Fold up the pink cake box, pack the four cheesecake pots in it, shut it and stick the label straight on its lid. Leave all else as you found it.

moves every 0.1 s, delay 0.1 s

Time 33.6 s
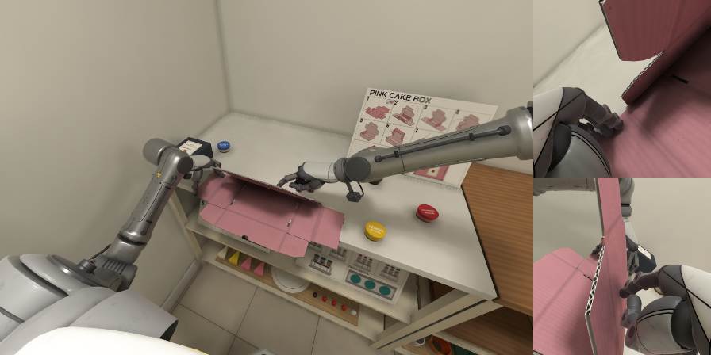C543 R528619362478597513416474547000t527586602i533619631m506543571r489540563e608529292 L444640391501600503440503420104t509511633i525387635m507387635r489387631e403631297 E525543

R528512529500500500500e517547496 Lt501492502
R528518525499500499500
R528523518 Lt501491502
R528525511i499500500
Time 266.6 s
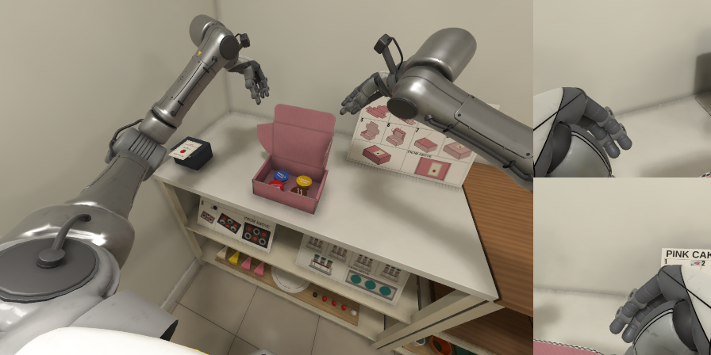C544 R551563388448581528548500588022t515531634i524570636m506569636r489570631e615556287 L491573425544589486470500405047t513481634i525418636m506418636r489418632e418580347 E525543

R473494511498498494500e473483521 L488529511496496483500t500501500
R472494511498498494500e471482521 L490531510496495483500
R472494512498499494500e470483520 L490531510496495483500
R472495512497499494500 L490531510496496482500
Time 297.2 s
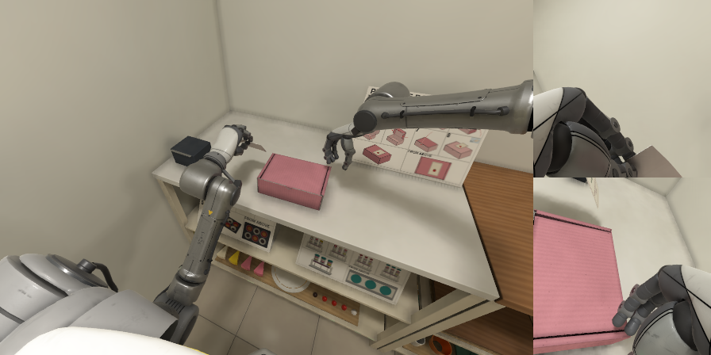C543 R555608380509598485447518583041t514522634i525579636m506579635r489579631e602524293 L488596393533553578479585451000t518456633i525445635m506443635r489448630e443648281 E525543

R500499498 L554496487498500501500t498487495e517497513
R500500498 L554497486498500501500t498487495e516496515
R500500498 L553499486498500501500t498487495e513495516
L552501485t497487495e511494516
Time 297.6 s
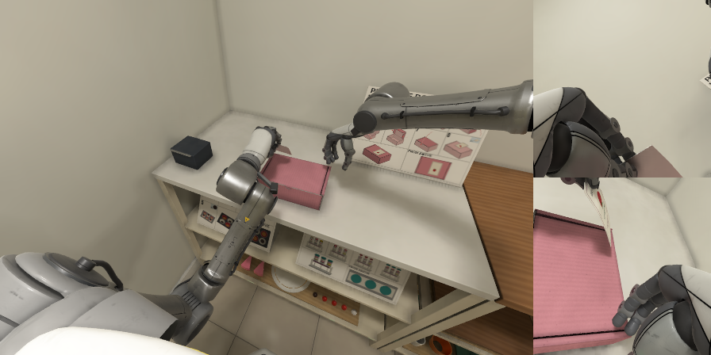C543 R555608380509598485447518583041t514522634i525579636m506579635r489579631e602524293 L511595388531557576479583448000t518456633i525445635m506443635r489448630e450646286 E525543

R499500498 L546507485499501500500t497487496e507496511
L538514485t497487496e502498506
L522519487t497487495e492500501
R499499498 L508521489t497487495e483501498
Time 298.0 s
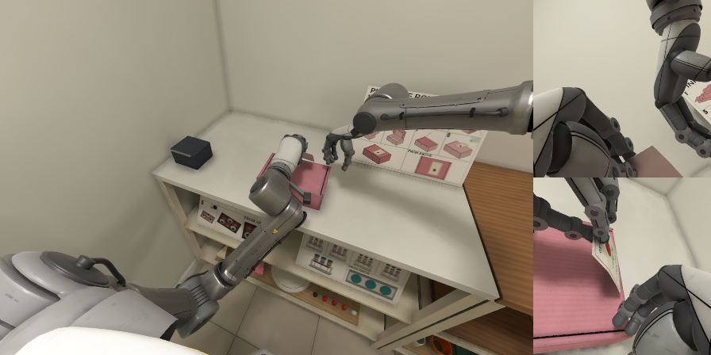C543 R555608380509598485447518583041t514522634i525579636m506579635r489579631e602524293 L527601382531557576478582447000t518456634i525444635m506443635r489448630e451646287 E525543

R499500498 L499520490t497487495e478501498
L496519489t497488495e477500498
R499500499 L495517490t497488495e478500498
L496516490t497487495e484501495
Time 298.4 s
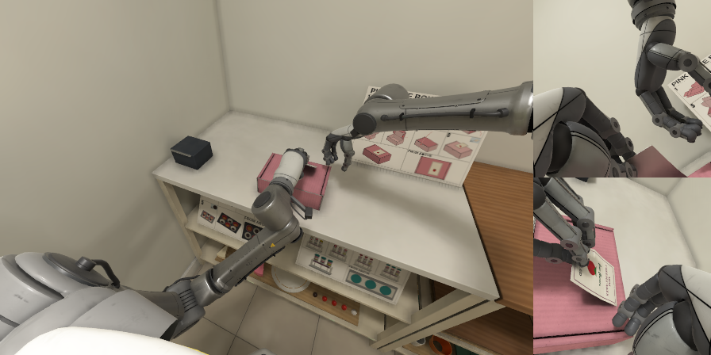C543 R555608380509598485447518583041t514522634i525579636m506579635r489579631e602524293 L526609378531557576478582447000t518456633i525445635m506443635r489448630e442646285 E525543

R500500498 L497512492t497487495e492501493
L498509494t497487495
Lt496487495
Lt496487495
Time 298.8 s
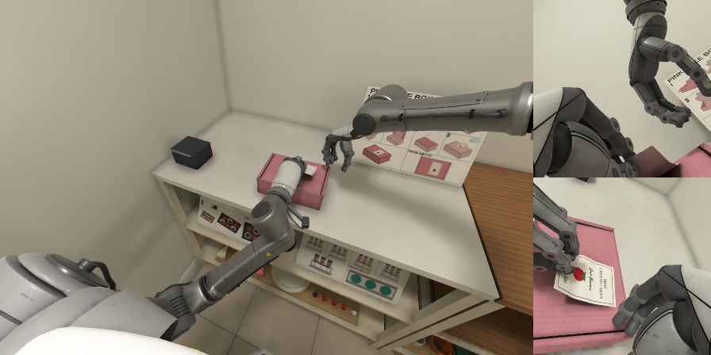C543 R555609380509598485447518583041t514522634i525579636m506579635r489579631e602524293 L525613376532557576478582447000t518456633i525445635m506443635r489448630e439647282 E525543

Lt496487495
Lt496487495
Lt496487495
Lt496487495
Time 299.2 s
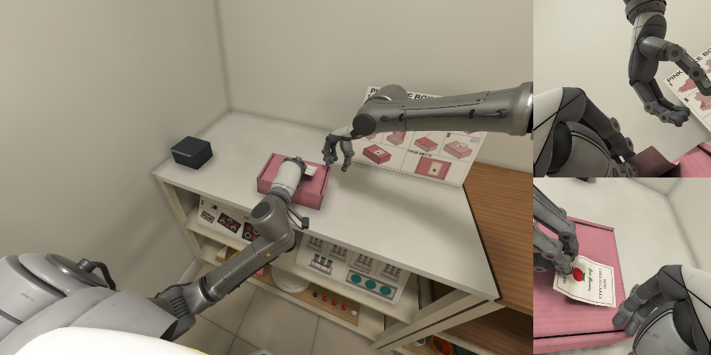C543 R555609380509598485447518583041t514522634i525579636m506579635r489579631e602524293 L525613376532557576478582447000t518456633i525445635m506443635r489448630e439647282 E525543

R499499499 Lt496488495
Lt496488495
Lt496488495
Lt496487495i498508497
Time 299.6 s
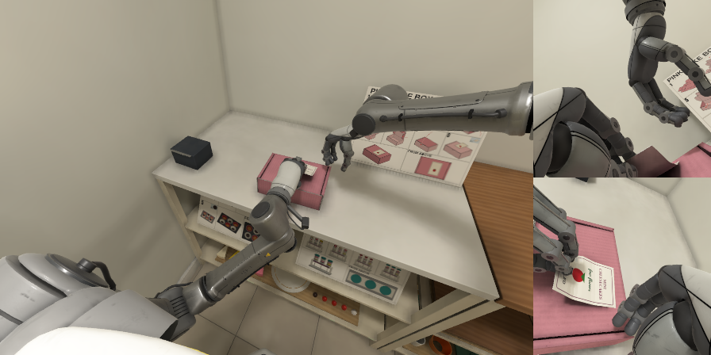C543 R555609380509598485447518583041t514522634i525579636m506579635r489579631e602524293 L525613376532557576478582447000t518456633i525445635m506443635r489448630e439647282 E525543

Lt496487495
Lt496487495
L500498500t495487495
L501496501t495487496
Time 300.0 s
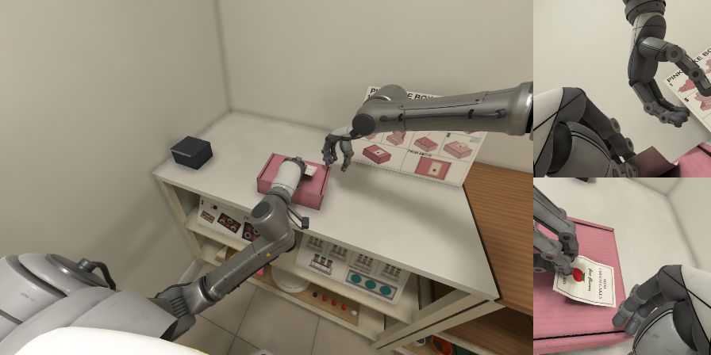C543 R555609380509598485447518583041t514522634i525579636m506579635r489579631e602524293 L525613376532557576478582447000t518456633i525445635m506443635r489448630e439647282 E525543

L501491503t495487496
L503486505t495487495
L504481508t495487495
L505477510t495488495
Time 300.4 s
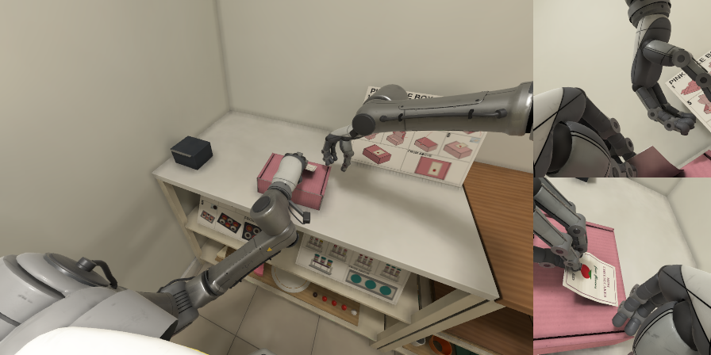C543 R555609380509598485447518583041t514522634i525579636m506579635r489579631e602524293 L526608378532557576478582447000t518456634i526445635m506443635r489448630e441646287 E525543

L505475510500498500500t495488495
R499499498 L504475508500496500500t495488495e517492522
L503484505500494501500t495487495e515494515
L502498501500494501500t495487495e510498505
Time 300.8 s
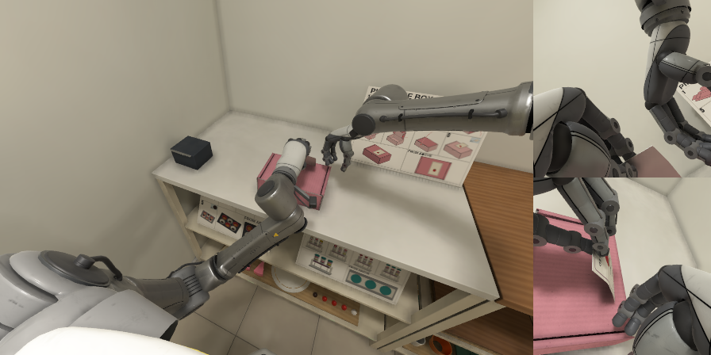C543 R554609380509598485447518583041t514522634i525579636m506579635r489579631e602524293 L528599382528558577480582446000t518456633i525445635m506443635r489448630e447643295 E525543

L501510497500495500500t495487495e500500500
L499516493t495487495e490502497
R500499499 L497518491501499500500t494488495e489503491
L497517490t494488495e491505487
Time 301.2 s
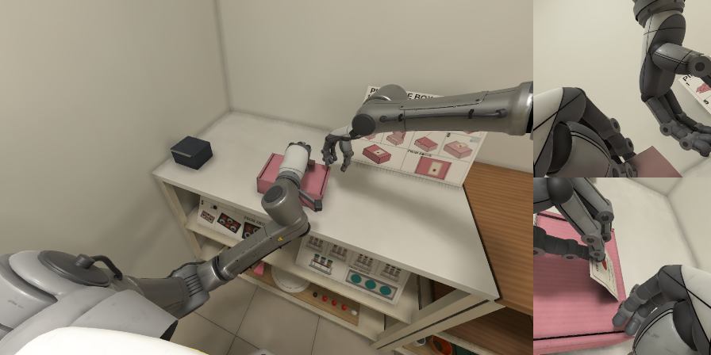C543 R554609380509598485447518583041t514522634i525579636m506579635r489579631e602524293 L527605381524557578483582445000t518456633i525445635m506443635r489448630e445644293 E525543

L497515490t494488495
L497515490t494487496
L498512491t494487496
L499509494t494487495
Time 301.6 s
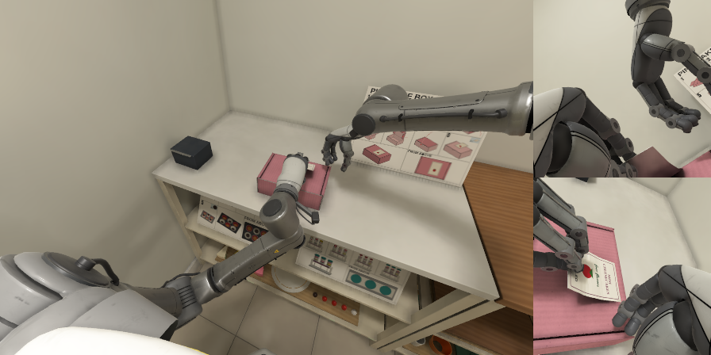C543 R555609380509598485447518583041t514522634i525579636m506579635r489579631e602524293 L526612377524557579483582446000t517456634i525445635m506443635r489448630e442646287 E525543

L499505496t494487495
L500502498t494487495
Lt494487495
L500499499t494487495
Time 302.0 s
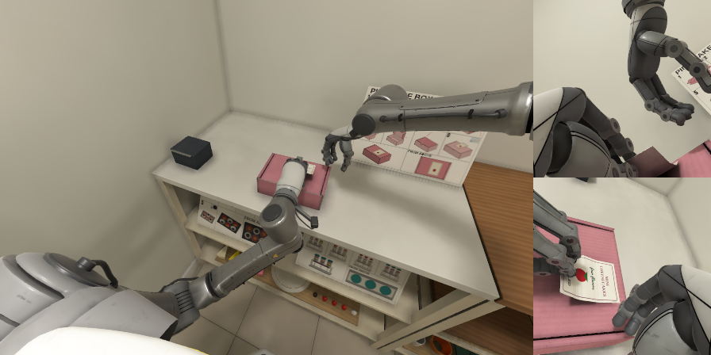C543 R555609380509598485447518583041t514522634i525579636m506579635r489579631e602524293 L526614376524557578483582445000t517456634i525445635m506443635r489448630e442646286 E525543

Lt494487495
R496500500 Lt494487495
R489501503 Lt494487495
R478505507 Lt494487495
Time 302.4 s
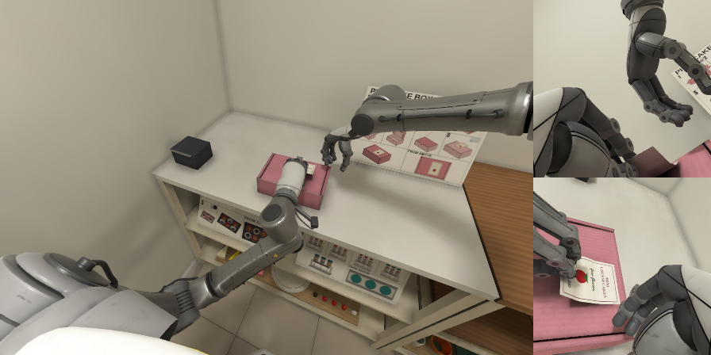C543 R553609381509598485447518583041t514522634i525579636m506579635r489579631e600525294 L526613376524557578483582445000t517456634i525445635m506443635r489448630e441646286 E525543

R466509511 Lt494487495
R462513512501501500500e468512518 Lt494487495
R465517510e469513516 Lt494487495
R475518506 Lt494487495
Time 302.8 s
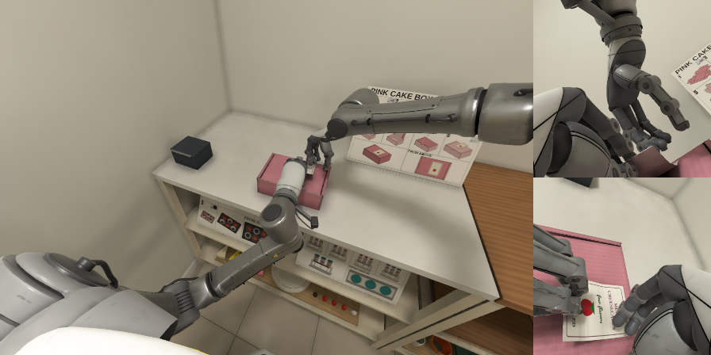C543 R538615386509598485448518583041t514522634i525579636m506579635r489579631e589529301 L526613376524557578483582445000t517456634i525445635m506443635r489448630e442646286 E525543

R487518501 Lt494487495
R495514499 Lt494487495
R499509498 Lt494487495
R500510497 Lt494487495
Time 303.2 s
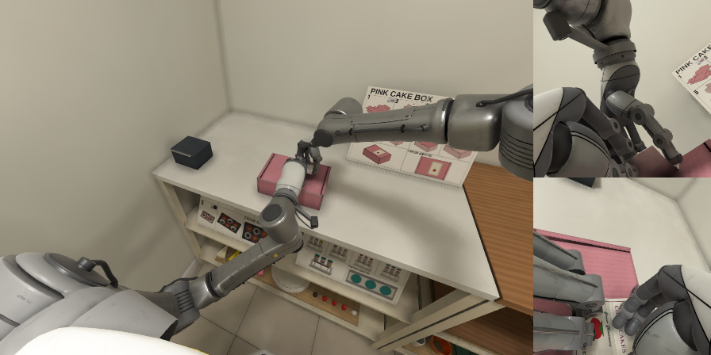C543 R535619388509599486448516584040t514522635i524576635m506578635r489579631e586533303 L526614377524557578483582445000t517456634i525445635m506443635r489448630e442646286 E525543

Rm500501501 Lt494487495
Rt500502499i501505501 Lt494487495
Rt501503499 Lt494487495
Ri502507502m501503502 Lt494487495
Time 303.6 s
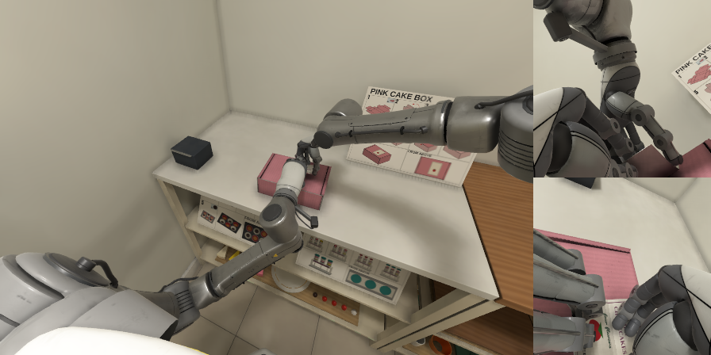C543 R535620388509599487447516584039t514521634i524575634m506577634r489579631e586533303 L526614377524557578483582445000t517456634i526445635m506443635r489448630e442646286 E525543

Rt501504500 Lt497493498i499504499m500502499
Ri502508502m500504502 Lt500499500i500501500m500500501
Ri501509502m500504502 Lt500501500i500499500m500499500r500499500
Ri501510502
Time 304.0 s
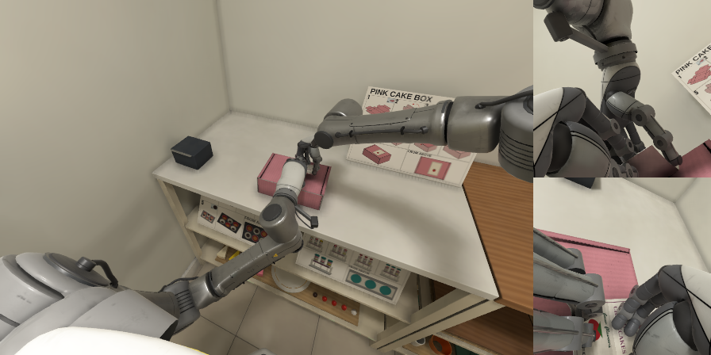C543 R535619388509599487447515584037t514523634i525575635m507577635r489579631e586533303 L526613377524557579483582445000t517458634i526444635m506443635r489448630e442646287 E525543

Rm500505502 Lt500500499i500499499m500498499r500498500
Ri502511501 Lt500500499i500498500m500498500r500498500
Ri502512501m500505502 Lt499504499i500494500m500495500r500494500
Lt499509500i500490501m500491501r500488501
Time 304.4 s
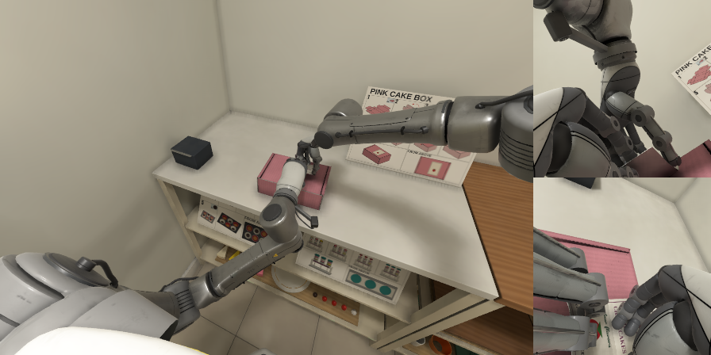C543 R535619388509599487447515584037t514524634i525576635m507578635r489579631e586533303 L526613377524557579483582446004t517461634i526441635m506440635r489445630e442646287 E525543

Ri502512502m500505503 Lt499509500r500488501
Ri502513502m500505503 Lt499507500r500492501
Rm500506503 Lt499504500i499498500r500496500
Rt500499500
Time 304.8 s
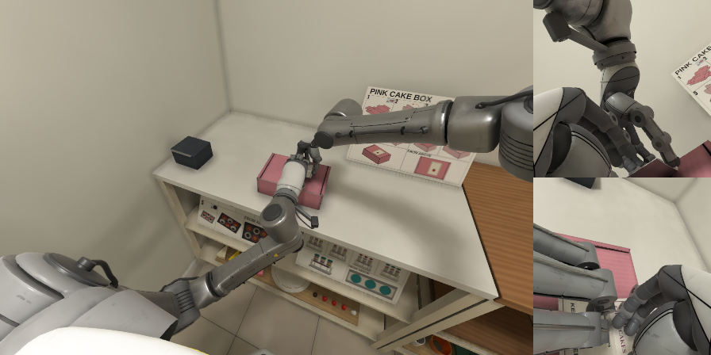C543 R535619388509599487447515584037t514524634i525577635m507578635r489579631e586533303 L526613377524557579483582446021t515470634i526433636m506433636r489433631e442646287 E525543

Ri502514501 Lr500499500
Lt500499500
Rt500499500
Lt500498501
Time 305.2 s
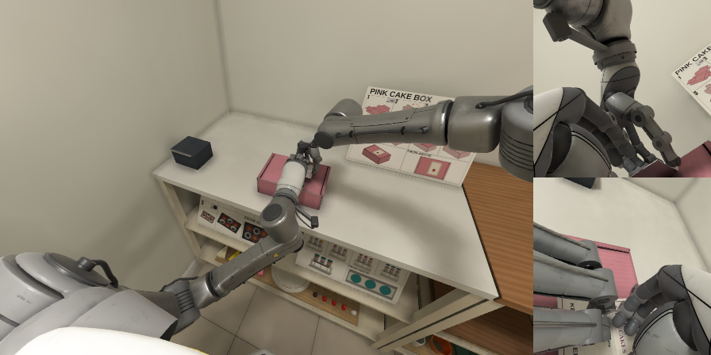C543 R535619388509599488447515584039t514523634i525578635m506578635r489579631e586533303 L526613377524557579483582446022t515470634i525433636m506432636r489432631e442646287 E525543

Ri501514502m500507503
Lt500498500
hold
hold
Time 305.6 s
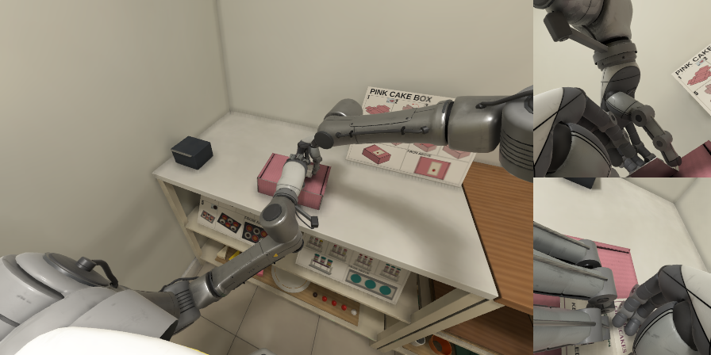C543 R535619388509599488447515584040t514523634i525578636m506579636r489579631e586533304 L526613377524557579483582446020t515468634i525433636m506432636r489432631e442646287 E525543

Lt500499500
L499501502
hold
Rm501506502
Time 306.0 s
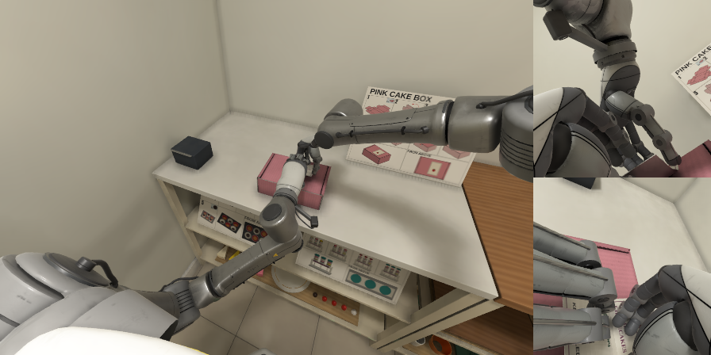C543 R535619388508599488447515584040t514523634i525579636m506579636r489579631e586533304 L526613377524557579483582446019t516467634i525433636m506432636r489432631e442646287 E525543

hold
Ri502513501
hold
R500510497
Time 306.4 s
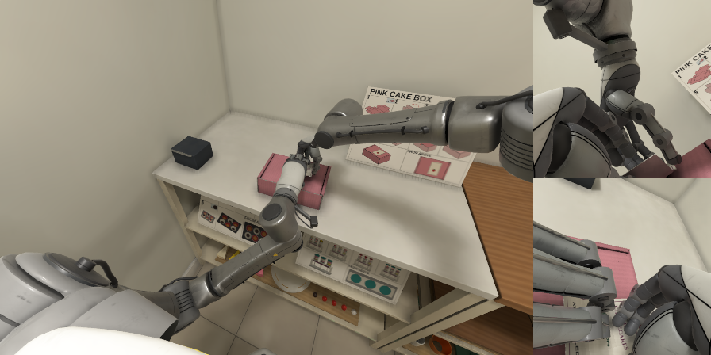C543 R535619388508599488447515584040t514523634i525579636m507579636r489579631e586533303 L526614377524557579483582446019t516467634i525432636m506432636r489432631e442646287 E525543

Rm500506501 L500500498
Ri501513500 L499500496
L498500492
L496499488t500500499
